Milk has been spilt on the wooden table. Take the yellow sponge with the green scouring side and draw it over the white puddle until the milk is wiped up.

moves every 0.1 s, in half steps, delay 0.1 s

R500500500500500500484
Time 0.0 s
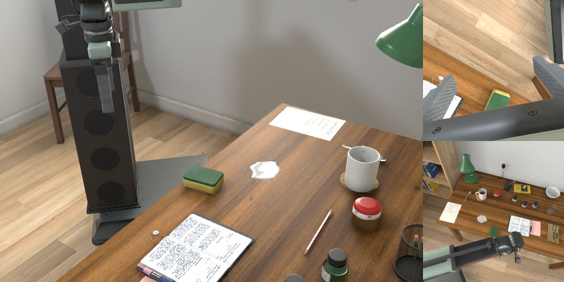C531 R433625506500600500484500599110e435558531

R510500499499510496500
R525498500498528488500
R544496499497550478500
R559492499498568469500
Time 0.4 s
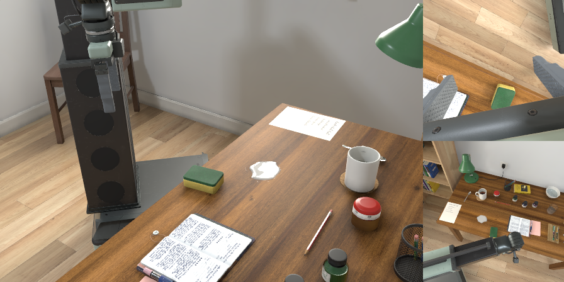C531 R438625506507600498504502600110e435558532

R569486497501580461500
R573480496506588458500
R573472496514592455500
R569468497520592453500
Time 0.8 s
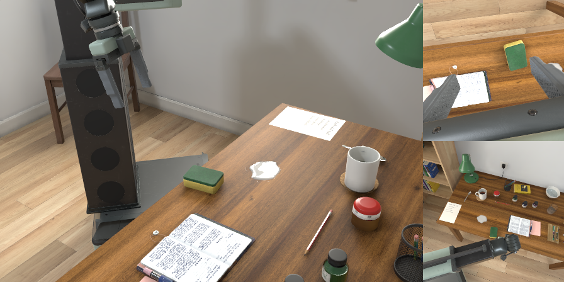C531 R452621505531594489561489578094e434558537

R563462499523588452500
R559460499529586450500
R555456500535584450500
R549454500540582450500
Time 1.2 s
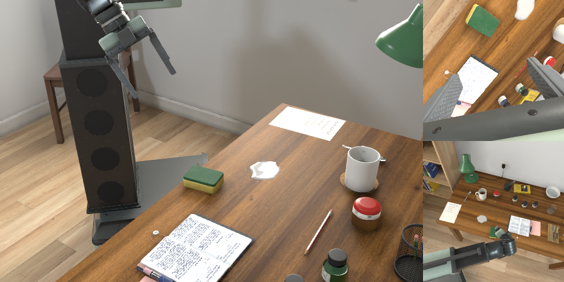C531 R465614505553583481585452523094e433558542

R543452502544580449500
R539450503547576448500
R533452503554572447500
R529452505558570448500
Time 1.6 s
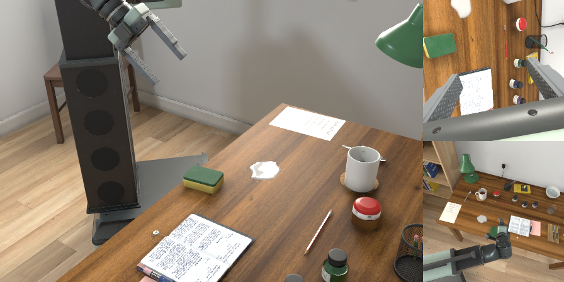C531 R473604505567569473556428459094e431558548

R523452507560568447500
R520454510563564449500
R517458511565560450500
R512462511568558451500
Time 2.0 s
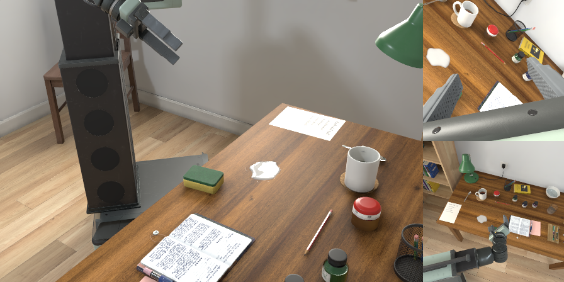C531 R478595507576556466501448415094e430558554

R508468512565552454500
R505476513558544461500
R501484510545532472500
R500492506531520481500
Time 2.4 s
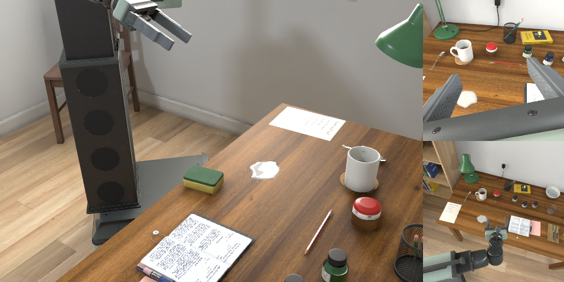C531 R479590509579548462462491408094e429558559

R499496504518510490500
hold
hold
hold
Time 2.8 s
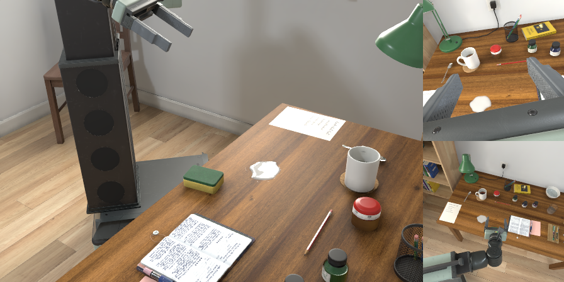C531 R479590510580547463457500410094e429558560

R500502500
R500508500e503506501
R500516500500502500500e503514501
R502524499e501524502
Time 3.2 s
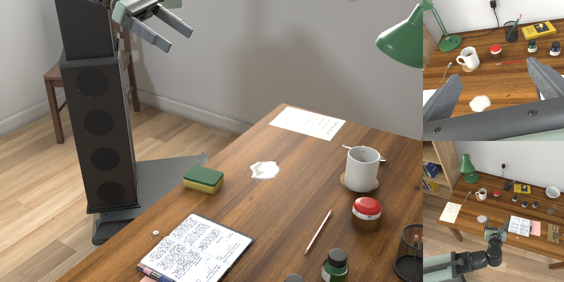C531 R479591510579548462457500410094e429560560

R500530500500500500500e500530500
R500538500e499538498
R500544500e500542500
R500552500e502546499
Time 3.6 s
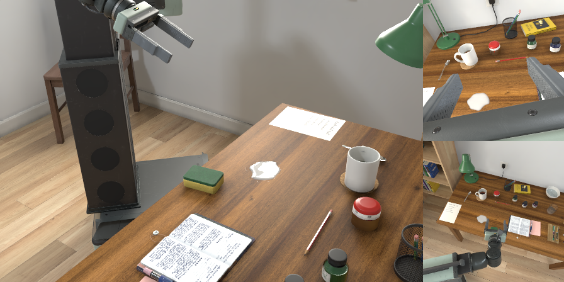C531 R479599510579548462457500410094e429567560

R500558500e504546499
R500558500e504546499
R500554500e502546499
R500550500e500546500
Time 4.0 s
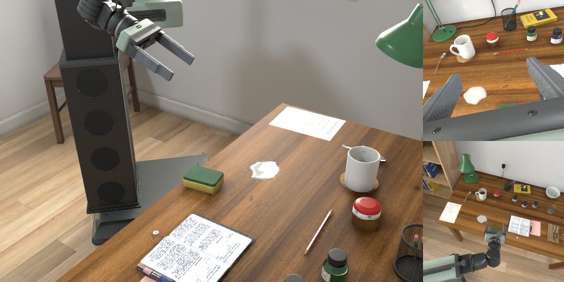C531 R479610510579549463457500410094e430577560

R500552500e502546499
R500552500e502546499
R500550500e500546500
R500550500e500546500
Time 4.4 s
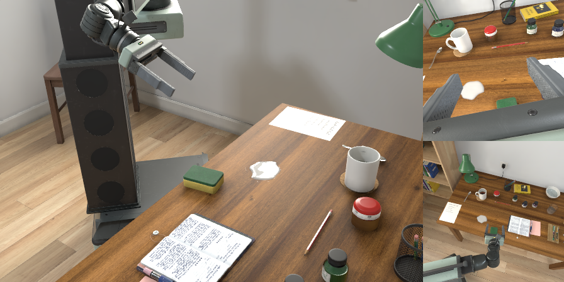C531 R479620510579549463457500410094e430587560

R500550500e500546500
R500552500e502546499
R500552500e502546499
R500552500e502546499
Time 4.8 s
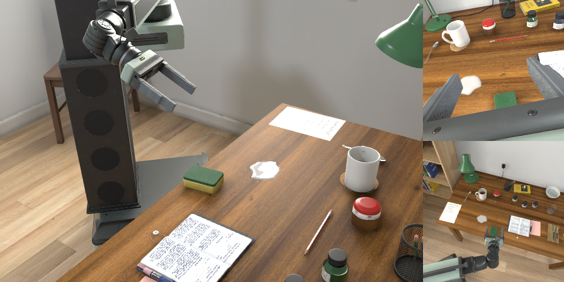C531 R479630510579549463457500410094e430597560

R500548500e500546500
R500550500e500546500
R500550500e502546499
R501550502e502546499
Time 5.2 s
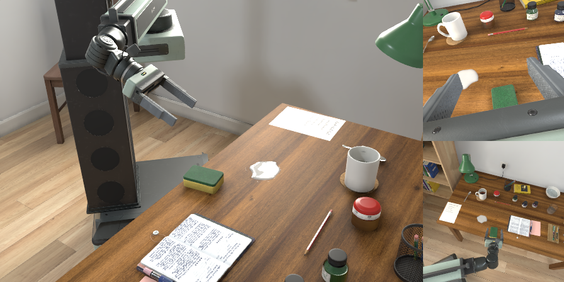C531 R479640510579549463457500410094e429607560

R501550502e500546500
R500552500e502546499
R500552500e501546497
R500552500e502546499
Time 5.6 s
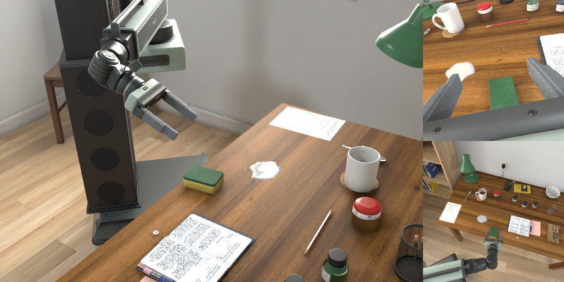C531 R479650510579549463457500410094e430617560

R500552500e502546499
R500550500e501546497
R500550500e502546499
R500550500e502546499
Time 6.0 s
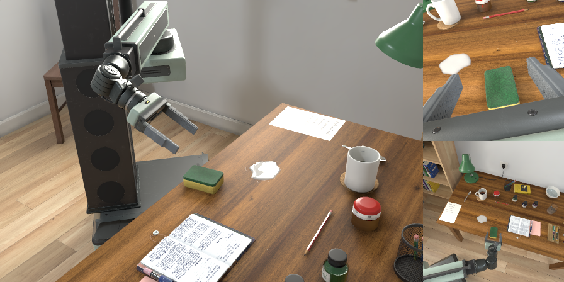C531 R479660510579549463457500410094e430627560

R500550500e502546499
R500550500e500546500
R500546500e500546500
R500540500e498546501
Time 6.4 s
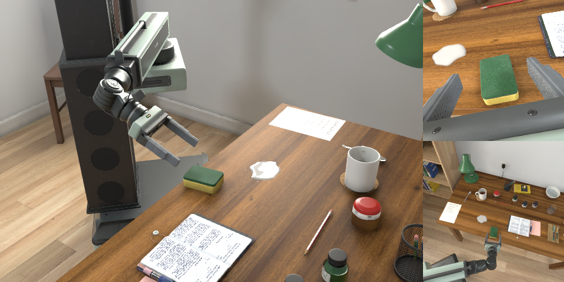C531 R479670510579549462457500410094e429637560

R500532500e498538501
R500522500e500524500
R500512500e500512500
R500506500
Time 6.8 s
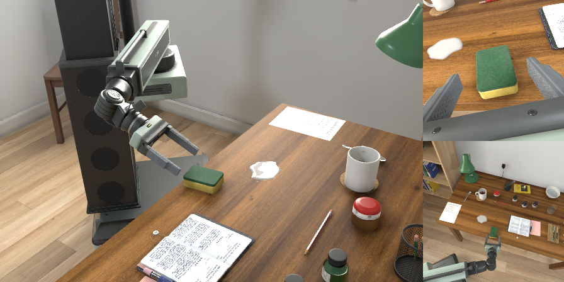C531 R479675510579548462457500410094e429643560

hold
hold
R516510492502500506500
R533522484505500509500
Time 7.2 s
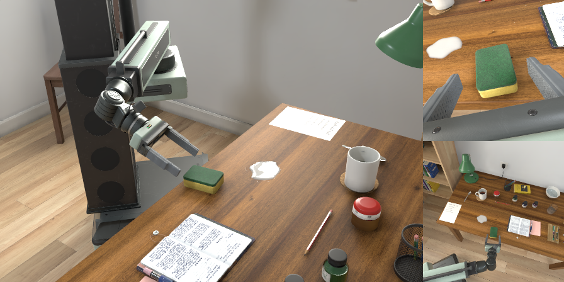C531 R480676509579549462457500410094e430643559

R544530480506500513500
R544532480507500514500
R538530482505502515500
R529526486505502513460
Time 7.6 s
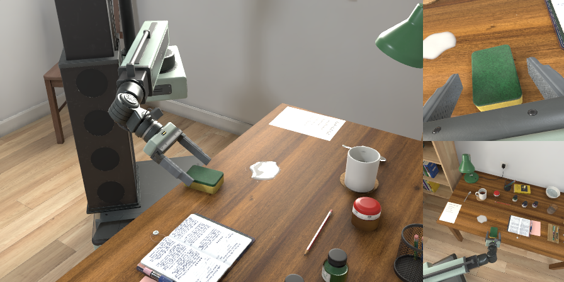C531 R489682505573558465457500410094e440643554

R520520491505500509460
R513514494505500507460
R506508498
R502502499501500502478
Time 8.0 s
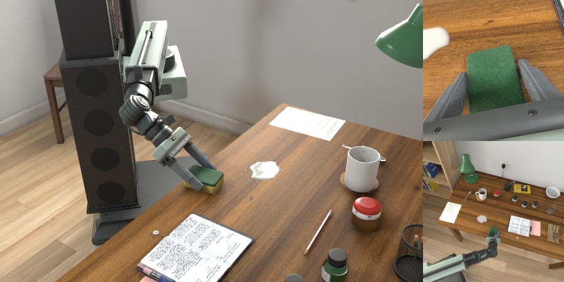C531 R492685504570563466457500410056e445643551

R500500500500500500500
R500500500500500500490
R500500500500500500490
hold
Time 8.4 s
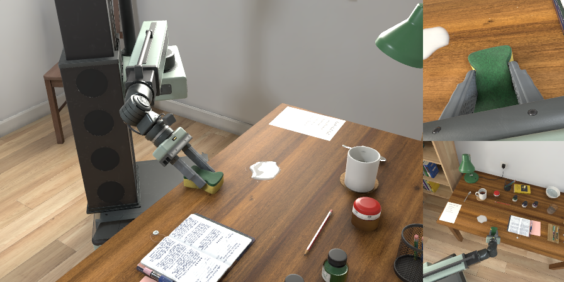C531 R492685504570563466457500410044e445643551

hold
hold
hold
hold
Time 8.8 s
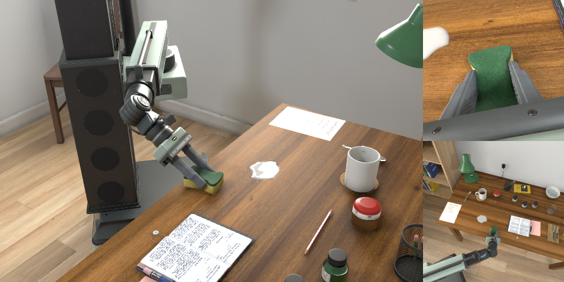C531 R492685504570563466457500410044e445643551

hold
hold
hold
hold
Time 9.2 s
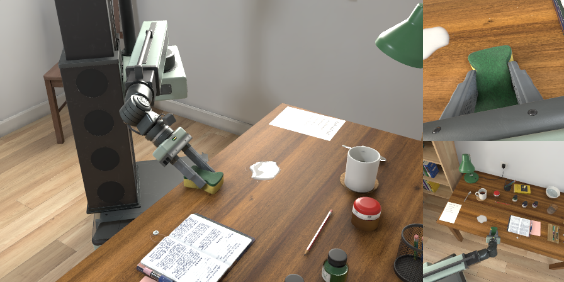C531 R492685504570563466457500410044e445643551

R504484499495500493500
R508468499493498486500
R523464498492496484500
R542470498495494485500
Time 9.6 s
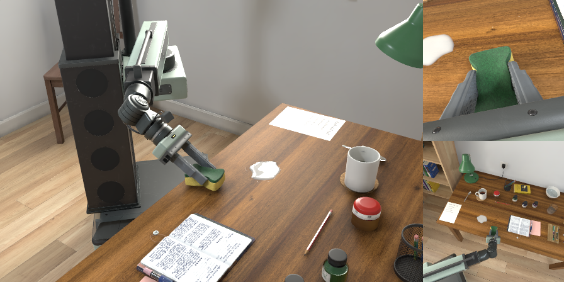C531 R494680503575556465458500409044e444643552

R569484497497488492500
R588498497500482500500
R601506497501480504500
R599508499501482504500
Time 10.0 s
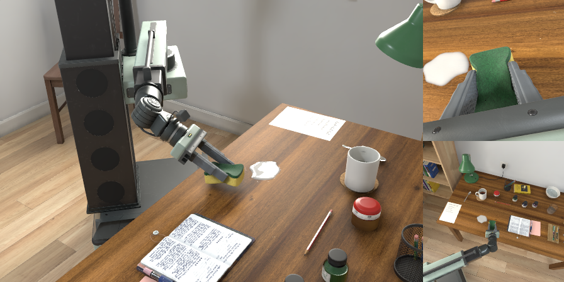C531 R511679503580554473468500405044e456643546

R583506501501484504500
R559504501501488502500
R530502500
hold
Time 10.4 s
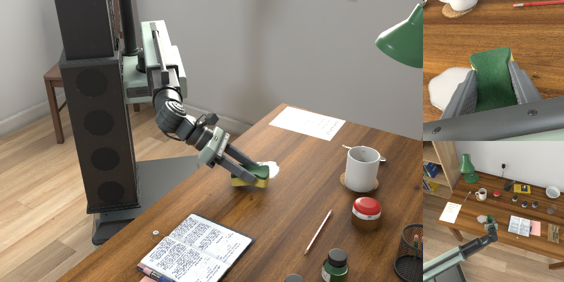C531 R524681503580556480476500403044e466643541

R500498500
hold
hold
R508514499501500508500
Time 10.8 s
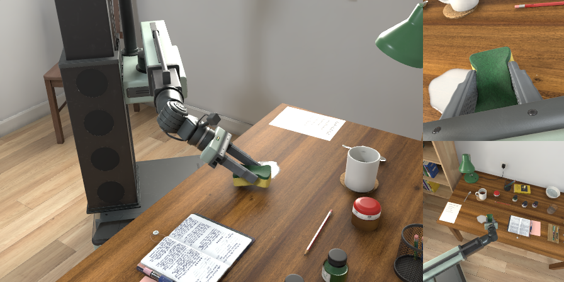C531 R524680503581556480476500403044e466643541

R518528502503500516500
R520528514503500516500
R517520530503500509500
R516510547502500506500
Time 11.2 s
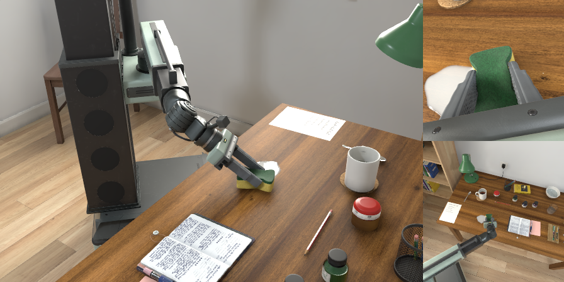C531 R527685505575563481476500403044e472643542

R518506559
R517504566
R517502566
R517502566
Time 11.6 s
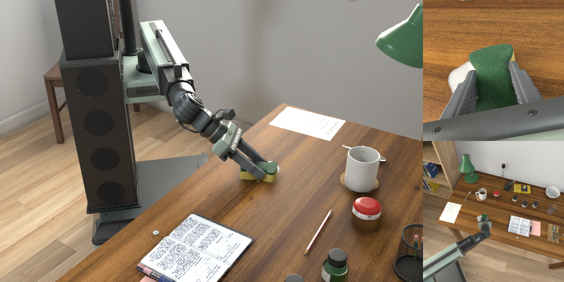C531 R531686517575564480475499403044e475643555

R516502564
R516502564
R518502564
R522502552
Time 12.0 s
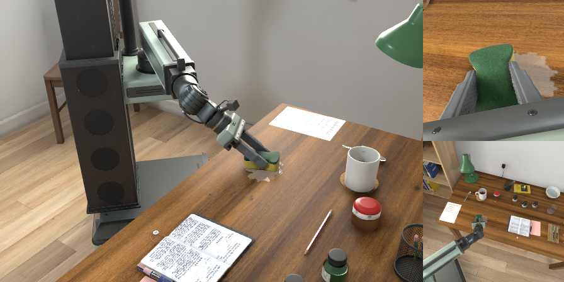C531 R534686530575564480475499403044e477643567

R527502535
R531502510
R531502487
R519500464
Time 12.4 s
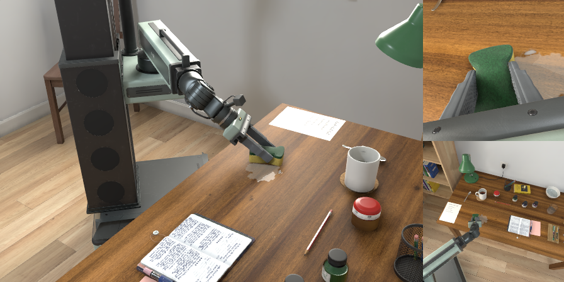C531 R539686533574564481476500403044e481643569

R500500445
R488500436
R486500435
R485502433
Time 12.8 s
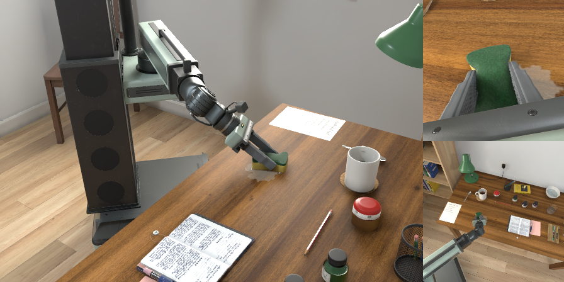C531 R538686522575564482476501403044e481643557

R483502434
R483502434
R484500436
R484496442497500499500
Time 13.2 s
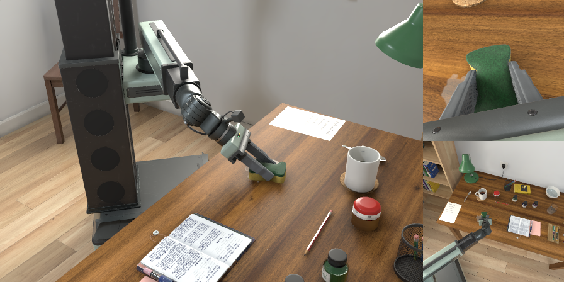C531 R535686509575564482476501403044e479643545

R483490451496500495500
R479476469495502487500
R475462488495502480500
R463462498495502480500
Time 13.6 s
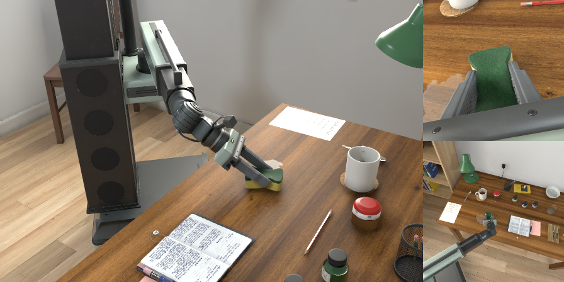C531 R531681502580557480476500403044e472643540

R451468500495506485500
R430482501497510491500
R414492502499514496500
R403498502500516500500
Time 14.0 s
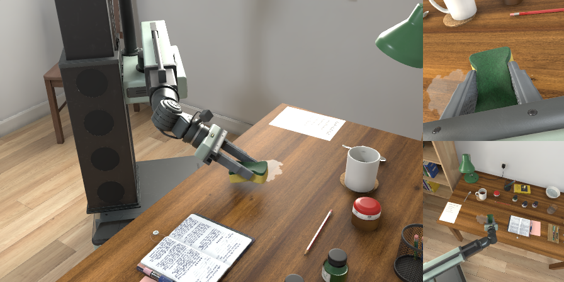C531 R517677502582551474470500405044e459643545

R404500504500516500500
R420500502500514500500
R441502501500510500500
R468502500501506502500
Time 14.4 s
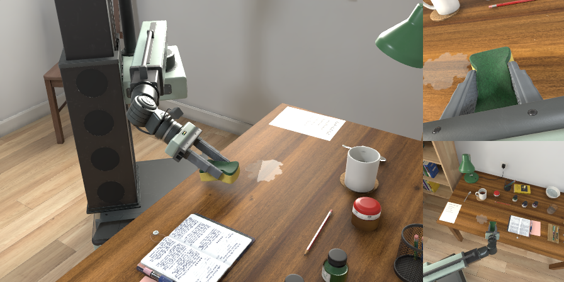C531 R500677503579551466460500408044e447643551

R489502499
hold
hold
R500500500500500500500
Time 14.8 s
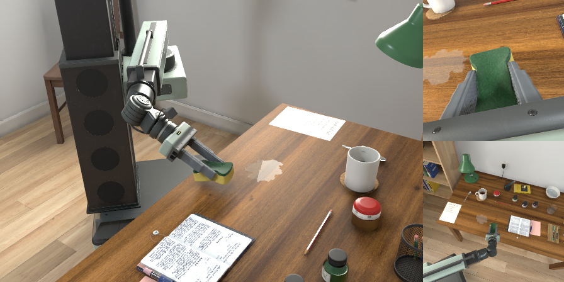C531 R498677503579551465460500409044e446643552

R497500499
R485504501501502502500
R471508502501504504500
R469518502505504509500
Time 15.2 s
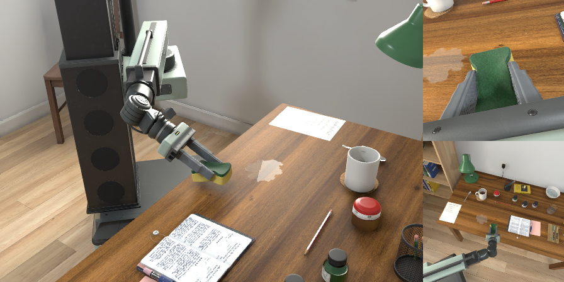C531 R495678503578552464458500409044e444643552

R477528502506504513500
R487530500507502514500
R494526500505500513540
R496520501503500509540
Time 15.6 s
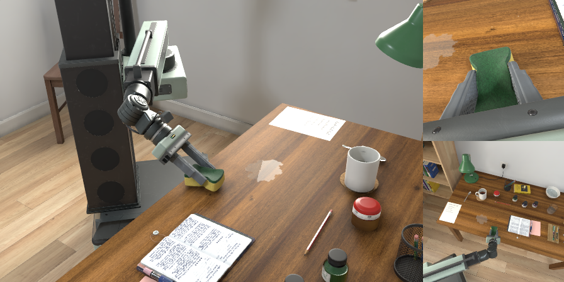C531 R492683503572560466457500410044e444643551

R499514503503500508540
R498508501503500503540
R500504500503500501540
R500502500501500502533
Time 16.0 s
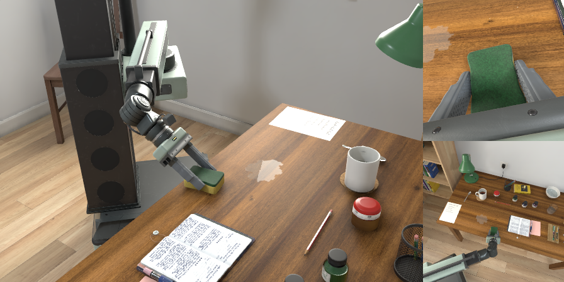C531 R492685504570563467457500410084e445643551

hold
R500500500500500500500
hold
hold
